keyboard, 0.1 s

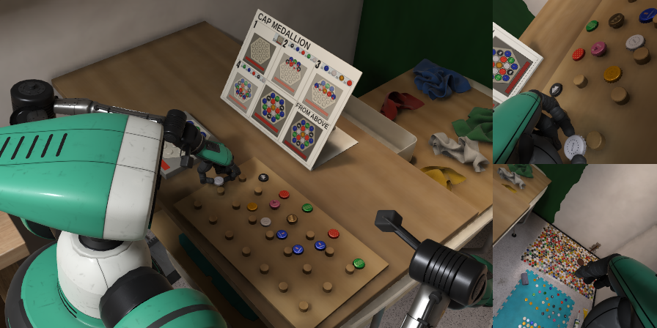R 298 689 410, 0 100 0, 82 0 57, 96, tips 15 -12 123, 21 106 124, 4 106 125, -13 107 122, -28 104 102. L -70 1025 977, -3 100 0, -98 -3 -18, 13, tips 18 -27 107, 17 -66 108, 6 -45 66, -10 -41 59, -22 -41 54. Base. Camera 1914, 0 70 71, 100 0 0

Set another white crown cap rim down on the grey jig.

L> a12 r1 w18 x4
